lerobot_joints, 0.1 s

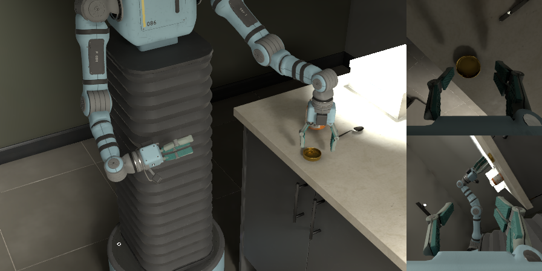R joints 14 11 55 112 -91 -161, 386 -72 114, 17 97 18, -61 24 -76, 85. L joints 49 15 44 10 -93 -46, 509 333 48, 1 0 -100, 58 82 0, 83. Torso joints 488. Camera 1754 -743 1186, -73 39 -57, 47 88 -1
{"right_j1.pos": 13.9, "right_j2.pos": 10.6, "right_j3.pos": 54.9, "right_j4.pos": 111.5, "right_j5.pos": -90.6, "right_j6.pos": -161.1, "right_grip.pos": 71, "left_j1.pos": 48.9, "left_j2.pos": 14.6, "left_j3.pos": 44.0, "left_j4.pos": 9.9, "left_j5.pos": -93.3, "left_j6.pos": -45.8, "left_grip.pos": 69, "t1.pos": 487.9}

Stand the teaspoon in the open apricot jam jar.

{"right_j1.pos": 13.9, "right_j2.pos": 10.6, "right_j3.pos": 54.9, "right_j4.pos": 111.5, "right_j5.pos": -90.5, "right_j6.pos": -161.1, "right_grip.pos": 71, "left_j1.pos": 49.4, "left_j2.pos": 16.9, "left_j3.pos": 44.3, "left_j4.pos": 11.9, "left_j5.pos": -94.5, "left_j6.pos": -28.6, "left_grip.pos": 64, "t1.pos": 487.9}
